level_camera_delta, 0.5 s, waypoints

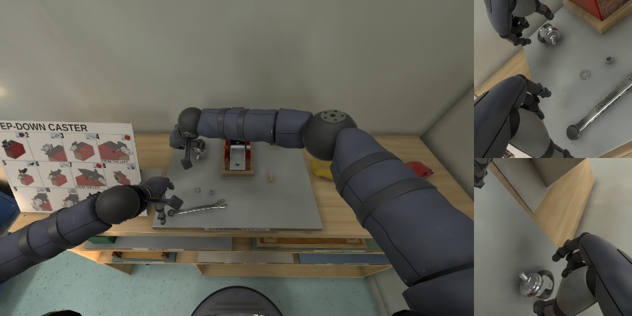R -161 506 474, 26 85 46, -96 19 19, 44, tips 15 7 125, 15 87 126, 6 44 74, -10 40 66, -21 39 60. L -211 539 276, 0 100 0, -2 0 -100, 68, tips 15 11 123, 15 -101 125, 7 -44 74, -10 -40 66, -21 -39 60. Base. Head 0 50. Camera 607, 0 77 64, 100 0 0

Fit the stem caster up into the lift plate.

R508523510501501500501t500500500i500500500m500500500r500501500l500500500 L500500500500500500502t500502499i501496499m500500499r500500500l500500500 B500500500 E499500
